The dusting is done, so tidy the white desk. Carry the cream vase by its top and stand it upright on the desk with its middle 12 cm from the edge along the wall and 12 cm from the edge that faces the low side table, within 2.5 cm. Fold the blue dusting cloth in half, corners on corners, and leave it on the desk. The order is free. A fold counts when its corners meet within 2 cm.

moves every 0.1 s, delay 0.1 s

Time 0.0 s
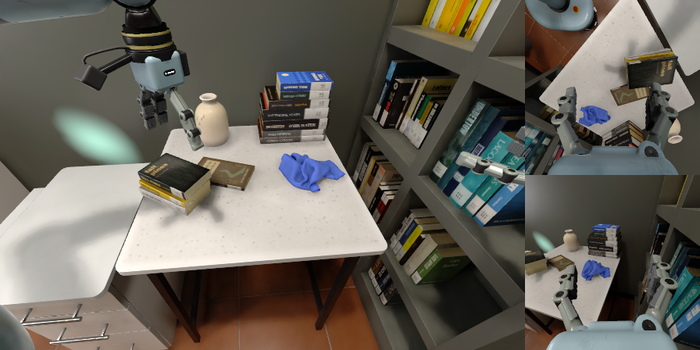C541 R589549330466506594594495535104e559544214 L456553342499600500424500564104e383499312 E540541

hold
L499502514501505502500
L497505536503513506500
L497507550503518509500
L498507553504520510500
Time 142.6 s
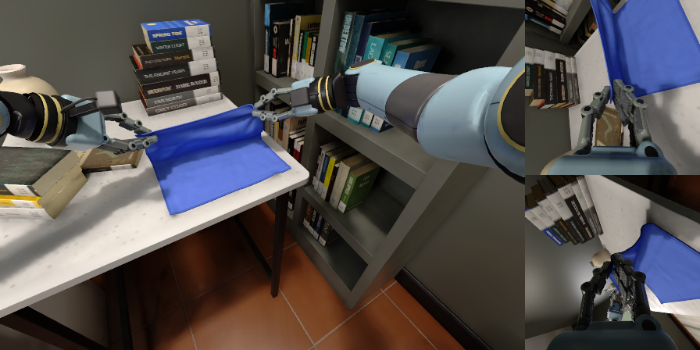C542 R496563377417539539516584449002e548516279 L443562346539560569517569430002e376531240 E515542

hold
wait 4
R500503499499502503500 L501503499
R501507498498504505500 L502507497
R502511497497504504500 L503510496
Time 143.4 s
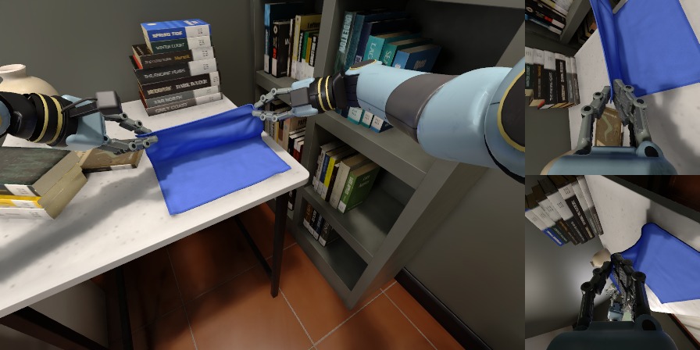C542 R496563377416538539514584448002e548516279 L443563346539560569517569430002e376531240 E515542

R503510497498503502500 L503511495500501500500
R503511495499501499500 L503511494
R503511494499499497500 L504511493
R505511493499497496500 L505512491
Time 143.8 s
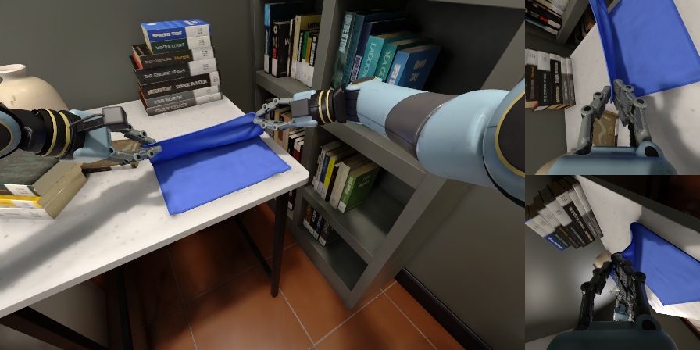C542 R497568375417537541510583445002e549520277 L444568344540560569517569430002e380535237 E515542

R506511491499495494500 L506512490499501500500
R506510489499493493500 L507510489
R506509488500493493500 L507509488500502500500
R508507488500493494500 L507508487500502500500
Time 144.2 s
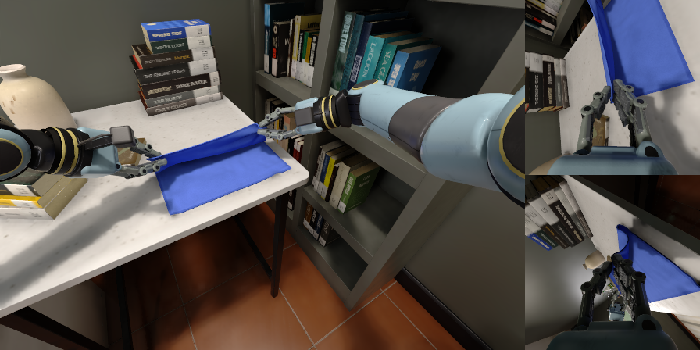C542 R499573372418544535520581445002e550519277 L447573340540561568516569429002e384539232 E515542

R508507487499492494500 L508507487500502500500
R508506487498492494500 L508506487500502499500
R508506487498493495500 L508507487
R507505487499493496500 L507506488499501499500
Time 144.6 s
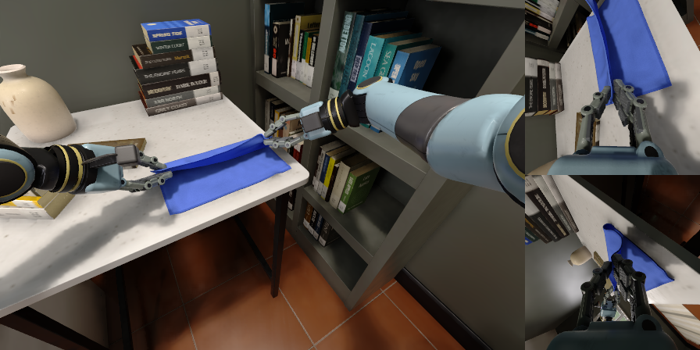C542 R502576367419552526533578448002e551520277 L450576335542561568514569429002e387541227 E515542

R507505488499494497500 L507505488
R507504489499495497500 L507505489499501500500
R506503490499495497500 L506504490500501500500
R505503492499495497500 L505503491
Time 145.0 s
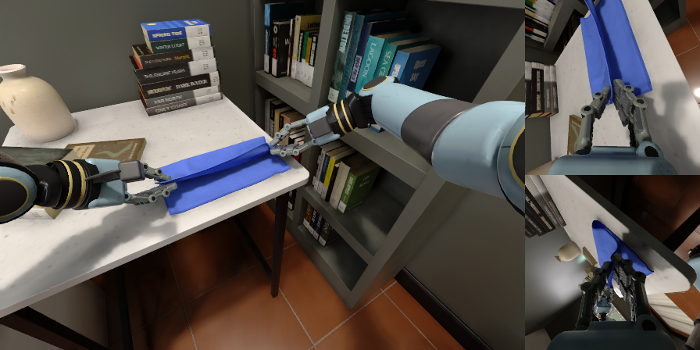C542 R506579362419556518542576450002e552522275 L453579330543561566514568428002e391543222 E515542

R504502493499496498500 L504502492500501500500
R502501496 L503501495
hold
hold
